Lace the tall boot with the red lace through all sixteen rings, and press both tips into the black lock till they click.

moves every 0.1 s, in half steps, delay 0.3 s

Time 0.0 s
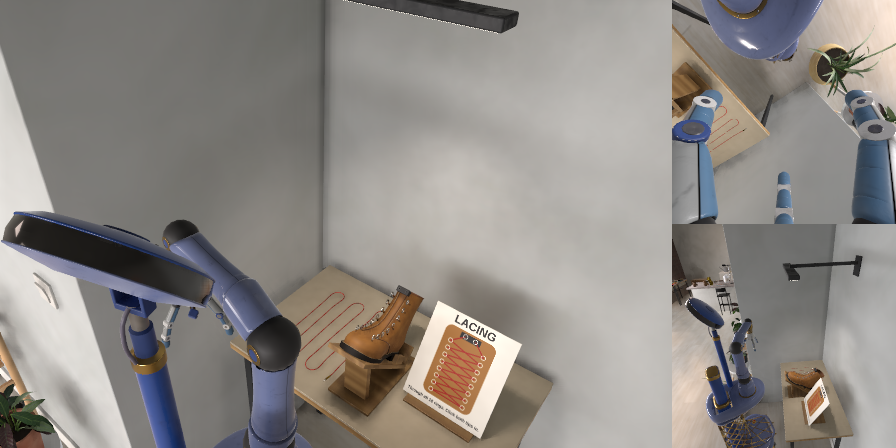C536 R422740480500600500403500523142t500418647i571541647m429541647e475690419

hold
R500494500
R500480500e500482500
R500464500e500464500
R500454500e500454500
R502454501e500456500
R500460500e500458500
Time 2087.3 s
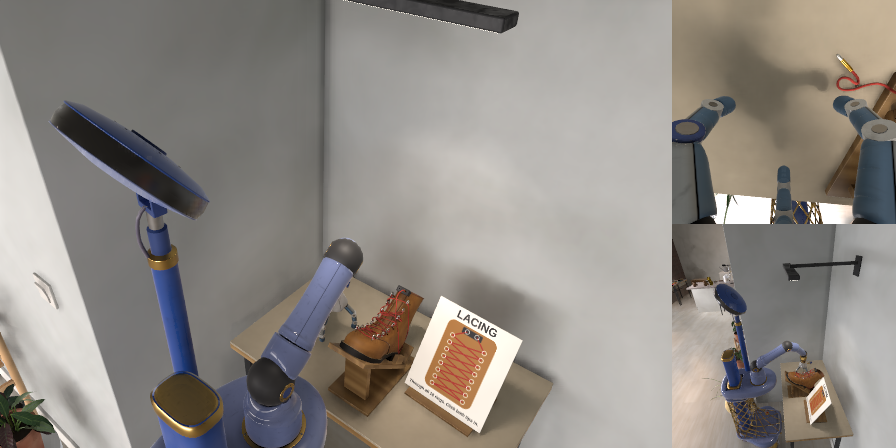C536 R504836576500600500552500415115t500434647i557533647m443532647e508719516

Rt500507500i491495500m510495500
Rt500508500i490494500m510494500
Rt500508500i490494497m510494496
Rt500508500i490494493m510494492
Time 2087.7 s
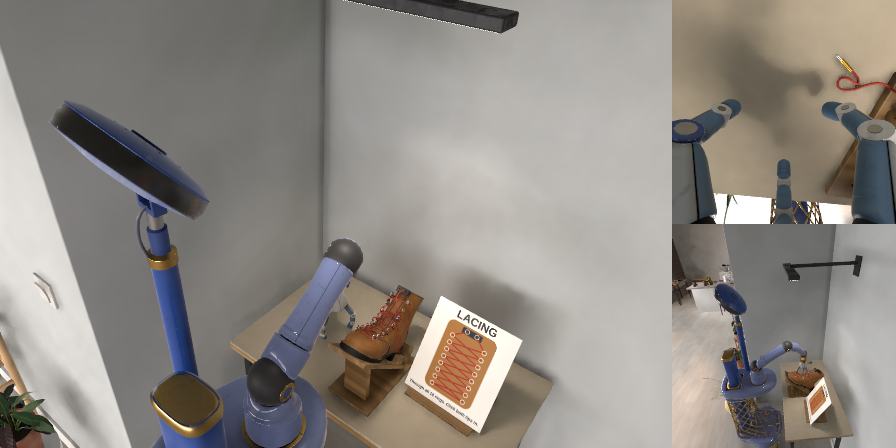C536 R504836576500600500552500415094t500441647i546527647m455526647e508719516

Rt500508500i490494489m510494488
Rt500509498i490494488m510494489
Rt500512493i490495492m510494493
Rt500512490i491495496m510495497
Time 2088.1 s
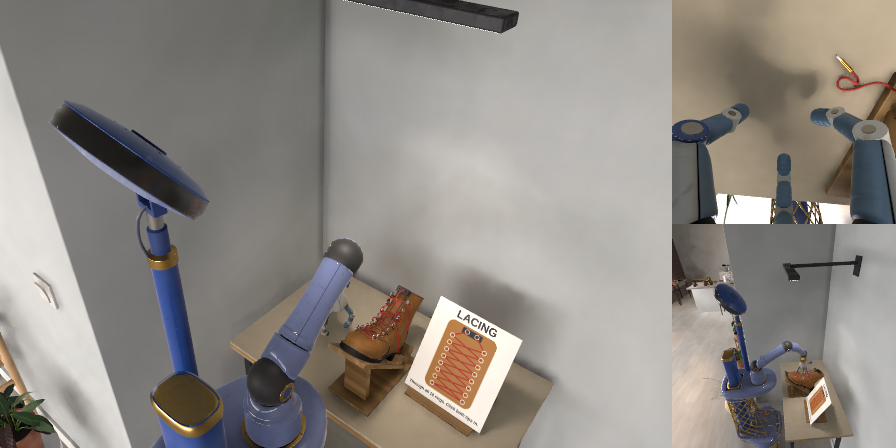C536 R504836576500600500552500415064t500452647i531518639m469518638e508719516

Rt500512488i491495499m509495499
Rt500511492i490494500m510494500
Rt500509496i495497500m505497500
Rt500507499i495497500m504497500
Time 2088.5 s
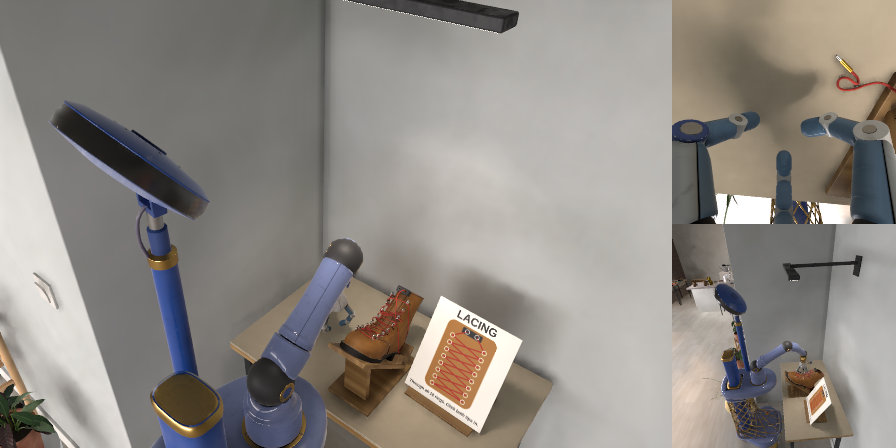C536 R504836576500600500552500415037t500467635i521512633m480512633e508719516

Rt500505499
Rt500504500
Rt500507500
Rm501500500
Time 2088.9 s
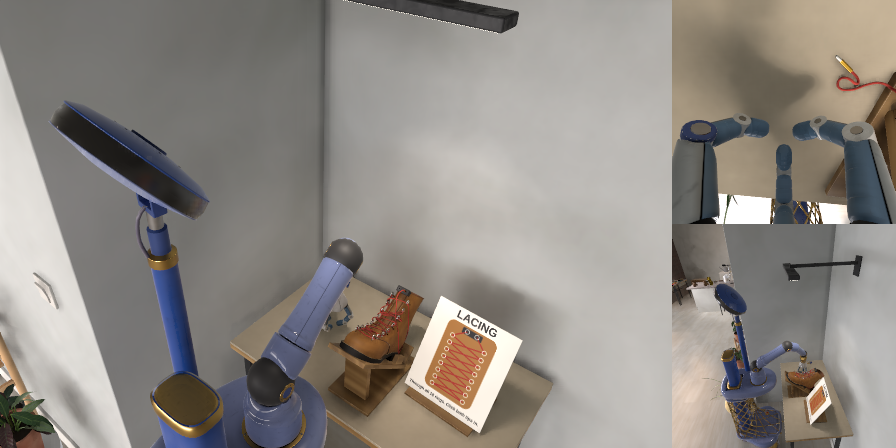C536 R504836576500600500552500415024t500475633i515509633m485508633e508719516

Rt500506500
Rt500501498i497498498m503499498
Rt500501500i500500499m500500499
Rt500501500m499500500
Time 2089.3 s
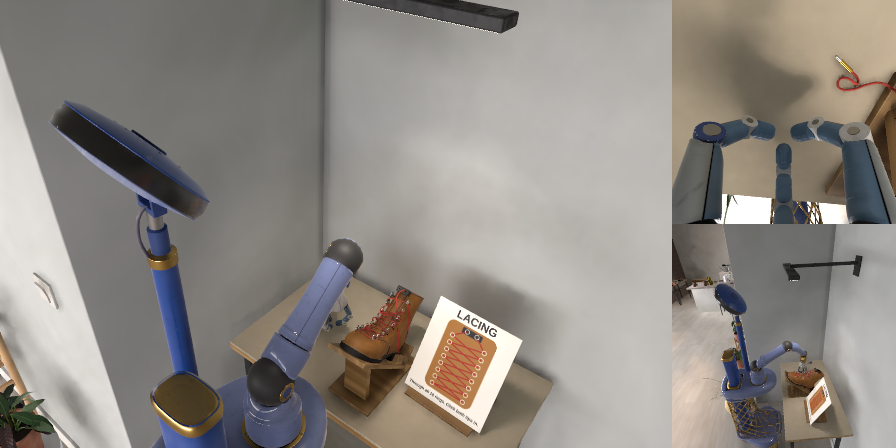C536 R504836576500600500552500415018t500482633i514508633m486508633e508719516

R502500501m499501501
hold
R504500500i500500501
R504500500
R504500500500502500500
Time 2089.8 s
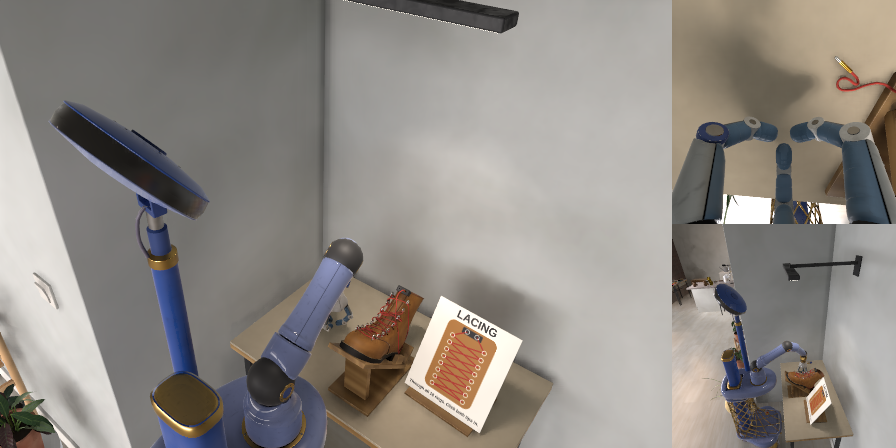C536 R504836576500600500552500415016t500484633i514508632m486508633e509719516

R504502502
R504502502
R506502501
R506500501500502500500
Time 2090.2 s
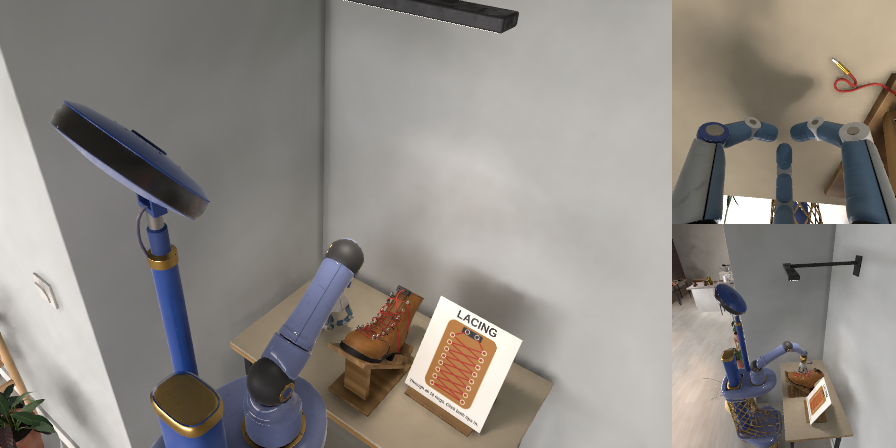C536 R505836576500600500551500414016t500484633i514508633m486508633e509719516

R506502501
R508502501
R508502501500502500500
R508502501
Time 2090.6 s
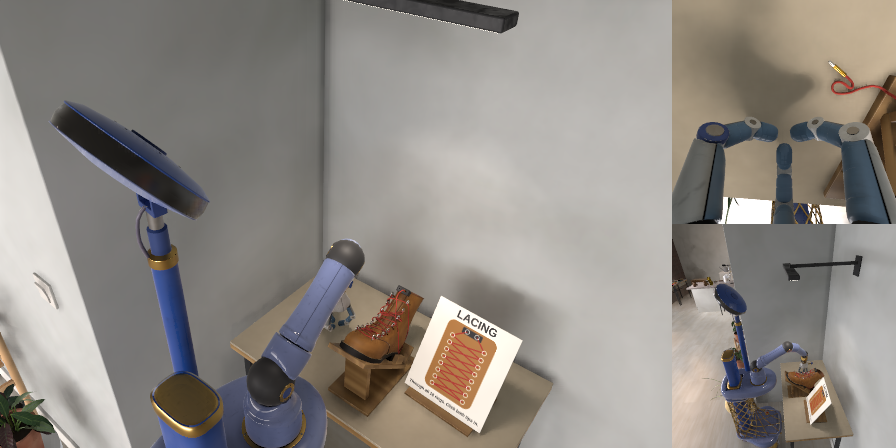C536 R507836577500600500550500414016t500484633i514508633m486508633e510720516

R510504502500502500500
R512504503
R513502501500502500500e516510494
R513502501500504500500
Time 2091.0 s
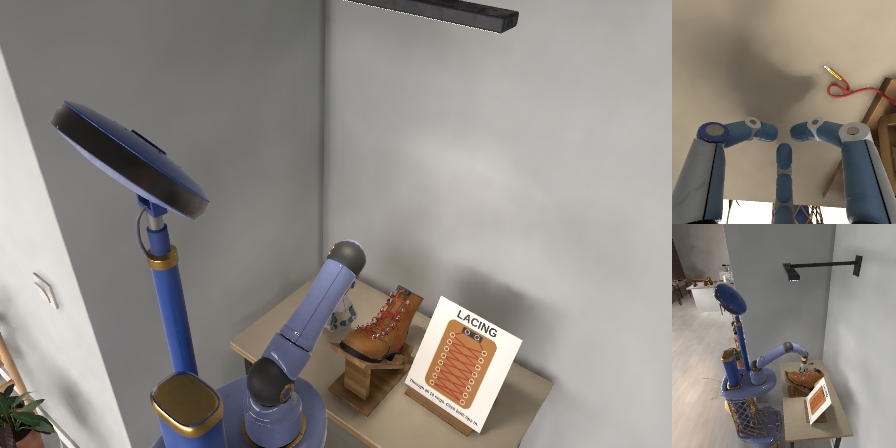C536 R509837577500600500549500413016t500484633i514508633m486508633e510721516

R513502501
R512504503502502501500
R514504502502502501500
R516504503500504500500
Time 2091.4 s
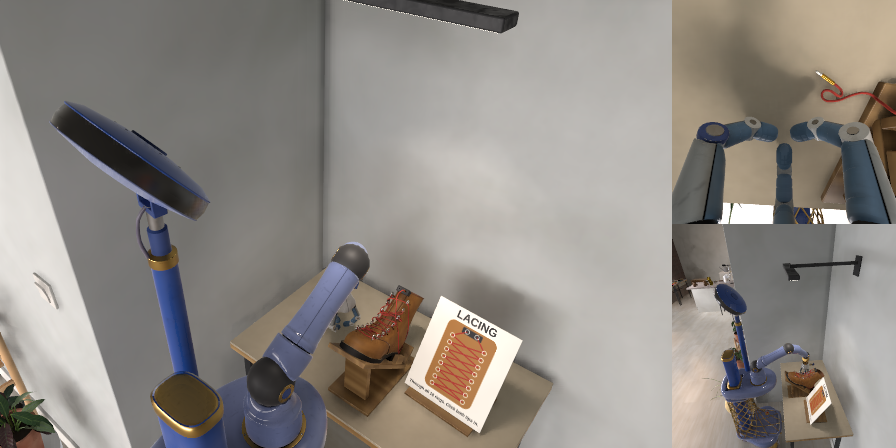C536 R511838577500600499548500412016t500484633i514508633m486508633e513723516

R516504503
R516506503500504500500
R518506504
R518506504500504500500
